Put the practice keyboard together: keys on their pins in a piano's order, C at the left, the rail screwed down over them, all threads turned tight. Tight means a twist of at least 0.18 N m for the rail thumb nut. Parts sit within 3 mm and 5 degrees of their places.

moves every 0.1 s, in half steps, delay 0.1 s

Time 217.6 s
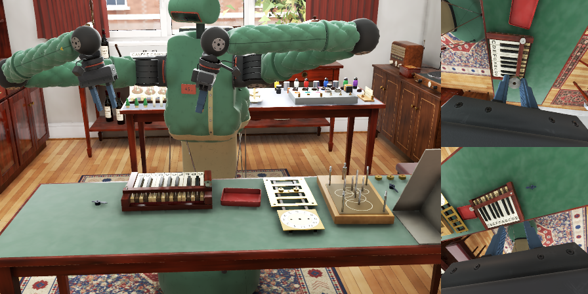C520 R408599602518598498402518509039e303582677 L483599595478598502491500400023e614547636

R475500504502500521500 L519502501498500470500
R484500504501500515500 L514502502498500479500
R495500503
hold
L504500503500500500500
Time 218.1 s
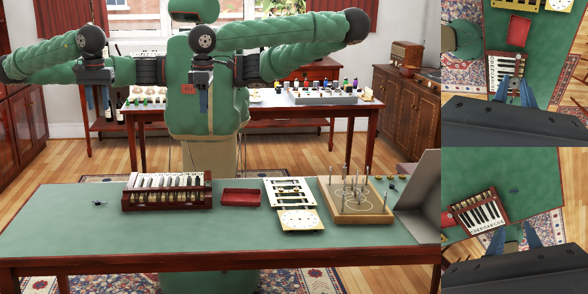C520 R401599603500600500400500509039e305579675 L486599595500600500491500400023e607540634

hold
hold
hold
L505502502
R504502503
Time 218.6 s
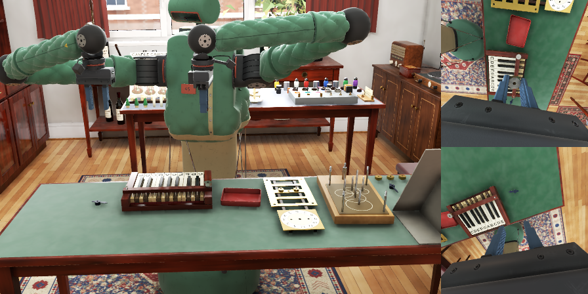C520 R402599603500600500400500509039e305579675 L486599595500600500491500400023e607540634

hold
hold
hold
hold
Le495520487
Le497544477
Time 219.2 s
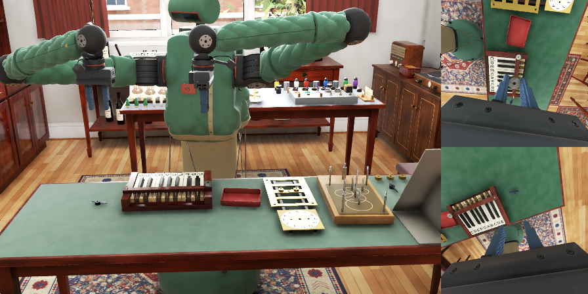C520 R402599603500600500400500509039e305579675 L487599595500600500491500400023e607540635

Le500556473
Le497558472
Le497560472
Le495560473
Le491558473
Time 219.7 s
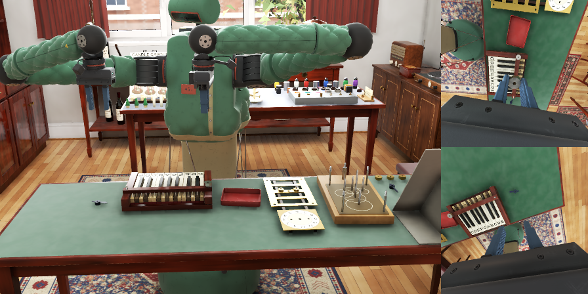C520 R402599603500600500400500509039e305579675 L487599595500600500491500400023e608553630

Le491560475
Le490558476
Le491542482
hold
hold
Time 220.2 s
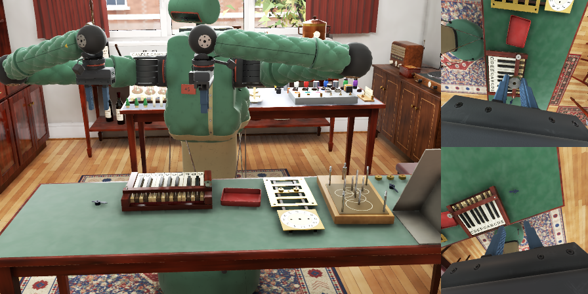C520 R402599603500600500400500509039e305579675 L487599595500600500491500400023e608566625

hold
R497514506 L492508502500502500500e488490495
R487536514 L479520499500506500500e476474492
R471568522 L457536495500510500500e459490478
R459594530 L435550493500514500500e442514463
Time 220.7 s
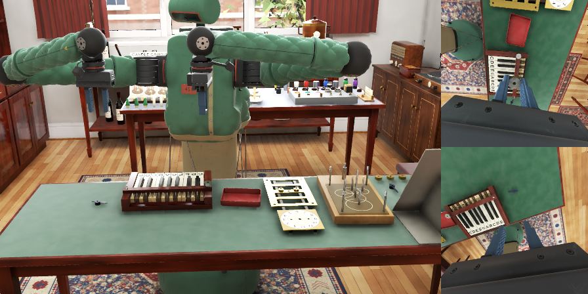C520 R400603604500600500400500510039e303581678 L485601595500600500488500401023e606563624

R451612537 L414570491500516500500e420526451
R450616538 L401578488498516501500e407536447
R451616539 L395586489498518501500e398540447
R454606538 L396586487498516501500
R463592533 L397584488498516501500
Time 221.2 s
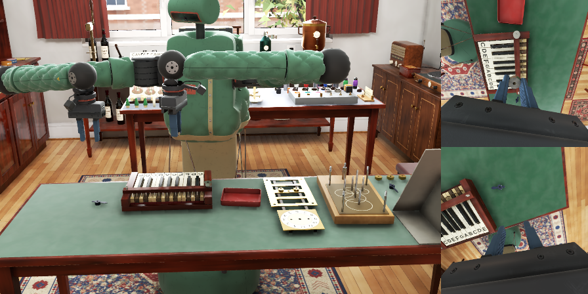C520 R387631613500600500400500509039e293593695 L461620592501600500474500403023e585569613

R469578527 L397584488499518503500
R475562522e489514531 L401584488501518502500
R482546516e491504523 L406580488498516501500
R489526510e495502512 L421570492498514501500
R497512506e500504500 L438560494498512501500
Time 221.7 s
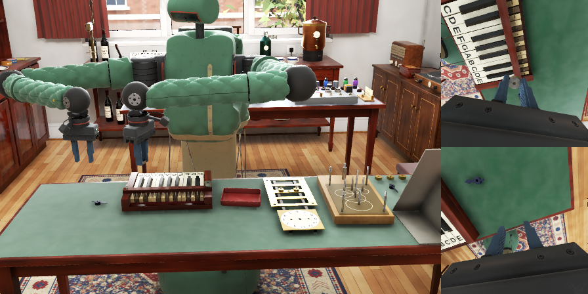C520 R379651620500600500400500509039e289598707 L433642588501600500459501409023e558581604

Re502506495 L459548494499508503500e461524494
R503500501 L473540496e463528494
L488528499500502500500e473524496
L498520501
L503508501
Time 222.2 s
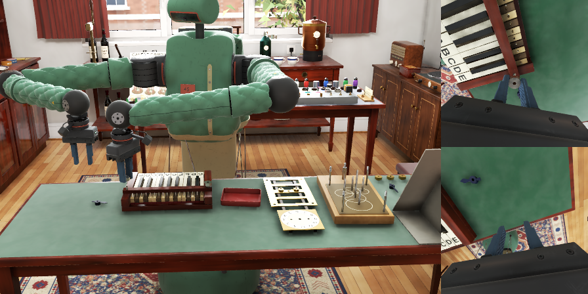C520 R378653620500600500400500509039e288599708 L422655587500600500453500412023e547588602

hold
hold
hold
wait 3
L503498501
hold
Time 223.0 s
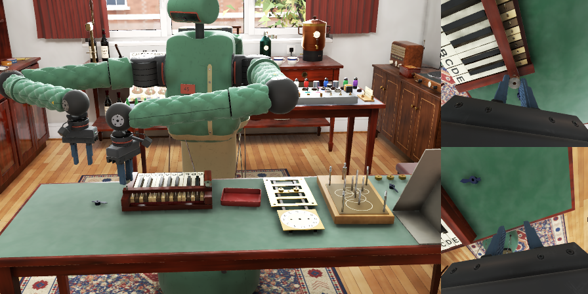C520 R378653620500600500400500509039e288599708 L422656587500600500453500412023e547588602

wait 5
L502502504
L502504504498500501500
L502508504
L502510504
L501510502
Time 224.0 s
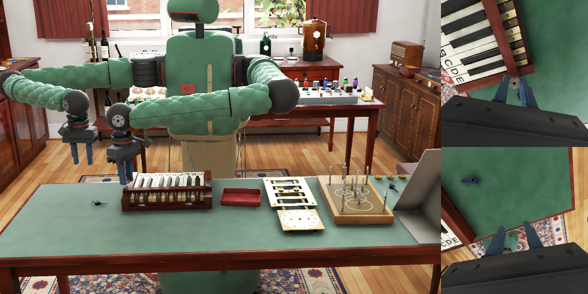C520 R378653620500600500400500509039e288599708 L422656587500600500453500412023e547589602

R503500501 L501510502
L501512502
L501512502
L503512501
hold
